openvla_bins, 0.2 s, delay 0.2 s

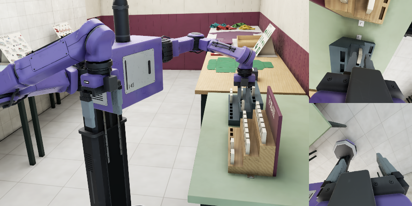R -136 35 850, 4 94 34, -58 30 -75, 94. L 426 -17 1506, 4 94 33, -98 -3 22, 26. Base. Camera 648, -4 -94 -34

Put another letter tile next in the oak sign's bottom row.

128 128 128 128 128 128 255 128 130 128 128 128 128 70 128 128 128
